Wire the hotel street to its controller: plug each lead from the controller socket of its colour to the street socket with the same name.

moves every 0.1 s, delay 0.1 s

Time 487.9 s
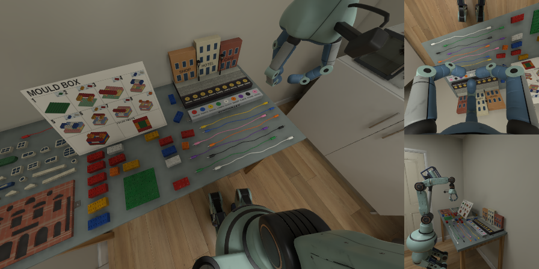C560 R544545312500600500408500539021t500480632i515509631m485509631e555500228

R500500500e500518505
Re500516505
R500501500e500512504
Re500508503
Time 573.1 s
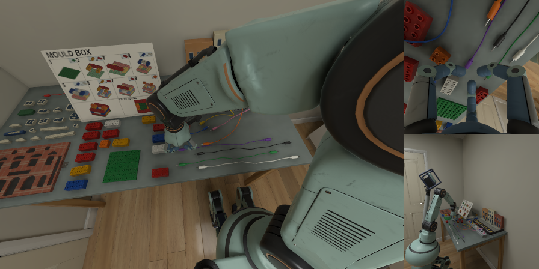C560 R480623309500600500514500401023t500480632i517510633m483510632e536508267

hold
R500508500
R501515500
R501518500500501500500
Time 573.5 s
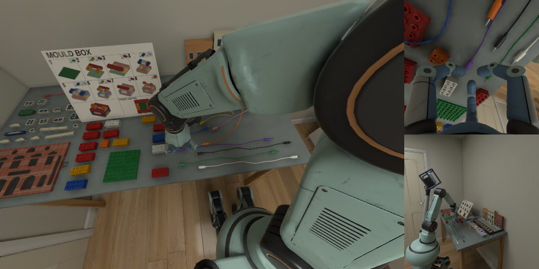C560 R480625309500600500514500401023t500480632i517510633m483510632e535509268

R501518500
R501517500
R501516500
R500513500
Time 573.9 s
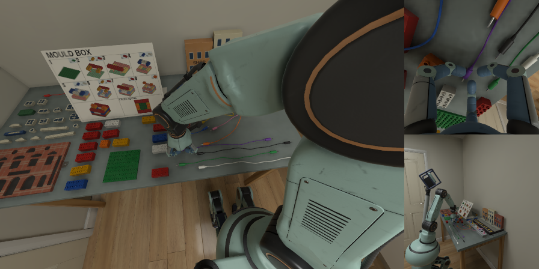C560 R481633309500600500513500401023t500480632i517510633m483510632e532511271

R500510500
R500505500
hold
Rm500500501
Rt500500501
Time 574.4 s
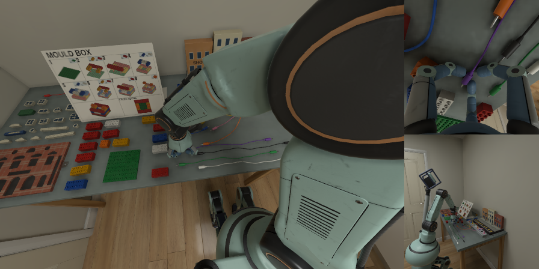C560 R481636309500600500513500401023t500480632i517510632m483510632e530512272

Rt500505501i496498501m504498501
hold
Ri496497500m504498500
Rt500500499i499499499m502499499
Rt500502498i496498497m504497497
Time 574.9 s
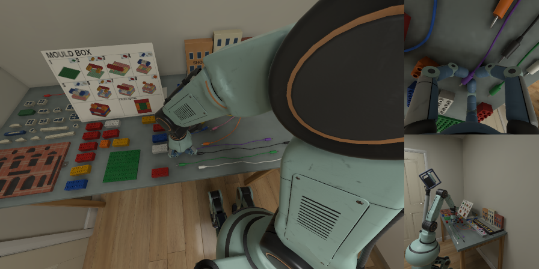C560 R481636309500600500513500401015t500484633i513508633m486508633e530512272

Rt500505498i494496496m507496496
R500500500t500505498i493496496m507496496
R500496500
R500493500t500505497
